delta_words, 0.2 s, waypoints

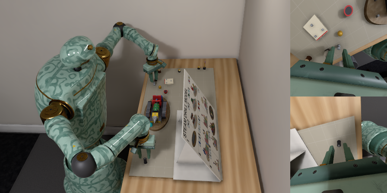R -110 1087 873, 0 100 -1, -99 0 13, 29. L -53 1095 1468, -1 100 0, -79 -1 -61, 26. Base. Camera 1152, -6 64 76, 100 10 0

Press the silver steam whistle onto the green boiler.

R right 0 open 1 L right 0 tipaway 0 B500500500
